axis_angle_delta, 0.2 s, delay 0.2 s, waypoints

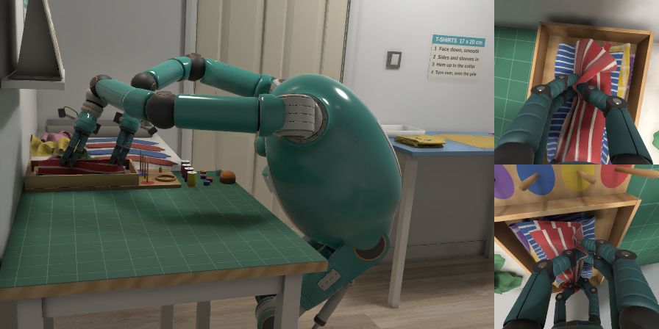R 585 48 68, 28 25 -93, -33 93 15, 0, tips 0 3 142, 12 15 145, -12 14 146. L 713 91 67, 35 31 -88, 44 -89 -13, 0, tips 0 8 146, 12 -4 148, -12 -5 147. Base. Camera 207 1540 412, 0 -98 -22, -100 -1 6

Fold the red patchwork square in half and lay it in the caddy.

right position: -0.4 1.0 -1.2; rotation: 0.31 0.93 0.18 2.3; gripper: 0.0; thumb: 0.0 1.8 -1.1; index: 0.0 -1.2 -0.5; middle: 0.0 -1.8 -0.8
left position: -0.2 1.0 -1.0; rotation: 0.41 0.84 -0.35 1.4; thumb: 0.0 -2.6 -1.6; index: 0.0 2.3 -1.3; middle: 0.0 2.0 -1.1
base: 0.0 0.0 0.0
